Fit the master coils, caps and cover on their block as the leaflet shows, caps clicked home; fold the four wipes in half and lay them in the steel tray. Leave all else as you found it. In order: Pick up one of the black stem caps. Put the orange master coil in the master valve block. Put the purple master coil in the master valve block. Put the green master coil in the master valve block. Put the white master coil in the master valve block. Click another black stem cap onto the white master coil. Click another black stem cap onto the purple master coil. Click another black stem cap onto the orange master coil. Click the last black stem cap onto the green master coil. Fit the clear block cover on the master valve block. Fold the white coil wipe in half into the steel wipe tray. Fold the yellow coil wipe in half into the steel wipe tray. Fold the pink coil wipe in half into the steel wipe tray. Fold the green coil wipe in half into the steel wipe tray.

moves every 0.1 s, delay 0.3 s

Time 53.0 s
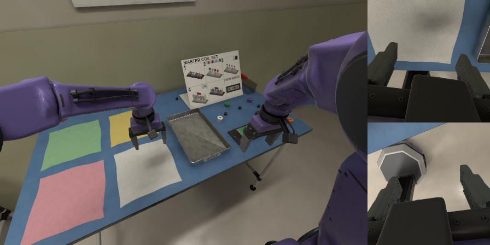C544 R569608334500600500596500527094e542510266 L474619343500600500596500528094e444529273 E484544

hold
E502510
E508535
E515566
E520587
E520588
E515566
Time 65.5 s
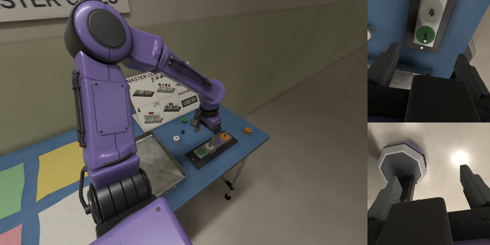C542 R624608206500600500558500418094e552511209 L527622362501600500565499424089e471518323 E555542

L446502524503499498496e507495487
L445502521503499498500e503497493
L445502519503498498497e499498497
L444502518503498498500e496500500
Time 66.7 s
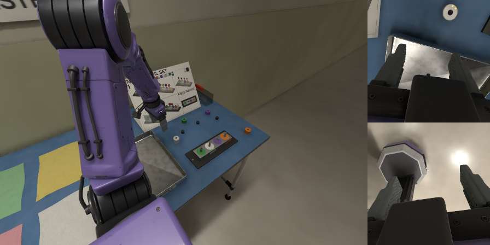C542 R624609206500600500558500418094e552511209 L475623382510599509569500428069e473513314 E555542

L450505520503499498496e492514522
L453506522503499498500e492517525
L455507525503499498497e492520527
L456508528503499498500e491524529
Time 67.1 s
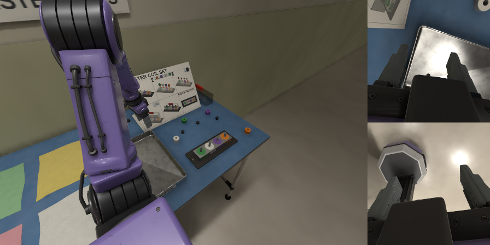C542 R624609206500600500558500418094e552511210 L457625388513598512571499429063e468516320 E555542

L457509531503499498496e490528531
L460510534503499498500e490532532
L463511536503500498497e489536532
L467512538503500498500e489539531
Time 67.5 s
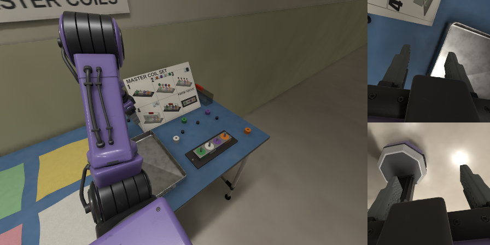C542 R624609206500600500558500418094e552511210 L441627396515598515571499430056e465522329 E555542

L470513539504500497496e483541527
L472513540
L473513538503500498500
L478511532503500498500
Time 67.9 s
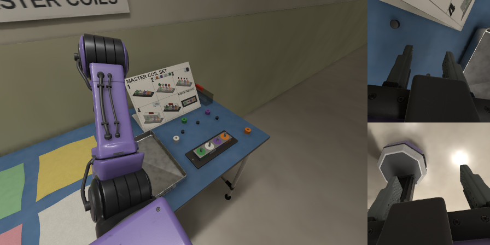C542 R624609206500600500558500418094e552511209 L428630407518597517571499430049e461534339 E555542

L483508524
L491504514502499499500
hold
L500500502
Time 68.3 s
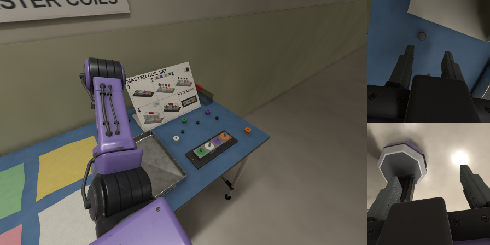C542 R624609206500600500558500418094e552511209 L419634420521596520571499430045e453548346 E555542

hold
hold
L500501500500500500497
L501505500
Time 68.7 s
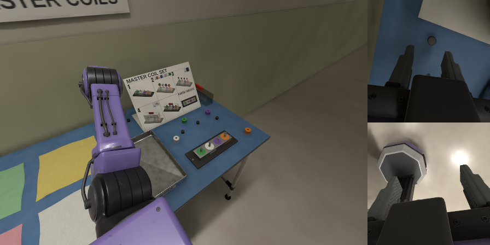C542 R624609206500600500558500418094e552511209 L417636423522595522572500430045e449553347 E555542

L503509501
L506517501
L507524502500500500496
L508529502
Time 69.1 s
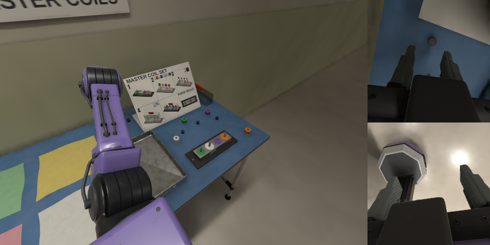C542 R624609206500600500558500418094e552511209 L417636423522595522572500430042e449553347 E555542

L508529502
L507524502
L506520502501500500497
L505516503
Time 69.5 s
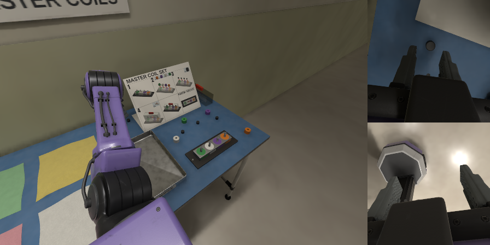C542 R624609206500600500558500418094e552511210 L419643424522595522572500430038e449556348 E555542

L503514503
L502511502
L502508502
L501505501
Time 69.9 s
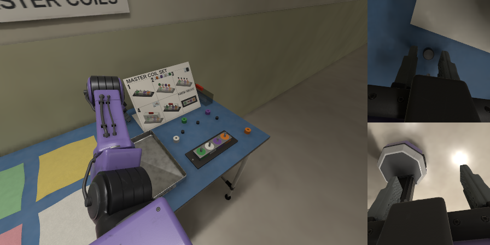C542 R624609206500600500558500418094e552511210 L421651425522595522572500430035e449560349 E555542

hold
hold
hold
L500500500500500500465
